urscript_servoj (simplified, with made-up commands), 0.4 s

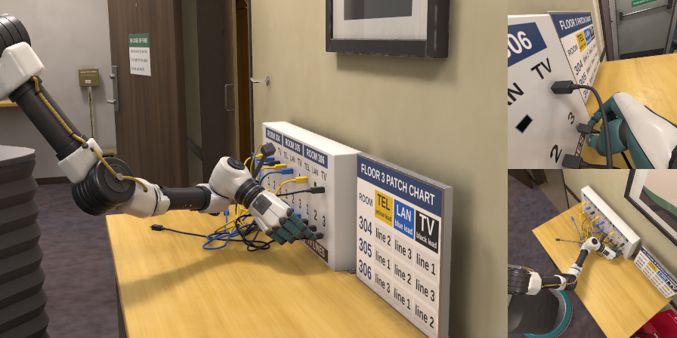R joints 14 28 64 -33 -79 157, 415 -630 68, 48 -58 -66, -77 -64 1, 1, tips 9 36 124, 16 61 125, 6 44 70, -10 41 62, -21 40 56. Torso joints 444. Base. Camera -886 -1275 496, 84 50 -19, 51 -86 -2
servoj([0.2397, 0.4820, 1.1137, -0.5673, -1.3830, 2.7385])
rq_move(252)
set_thumb([0.009, 0.036, 0.124])
set_index([0.016, 0.061, 0.125])
set_middle([0.006, 0.044, 0.070])
set_ring([-0.010, 0.041, 0.062])
set_little([-0.021, 0.040, 0.056])
set_torso([0.444])
set_base([0.000, 0.000, 0.0000])

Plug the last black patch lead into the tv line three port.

servoj([0.2543, 0.4829, 1.0968, -0.5764, -1.3715, 2.7411])
rq_move(255)
set_thumb([0.014, 0.052, 0.119])
set_index([0.019, 0.044, 0.120])
set_middle([0.006, 0.044, 0.069])
set_little([-0.021, 0.040, 0.055])
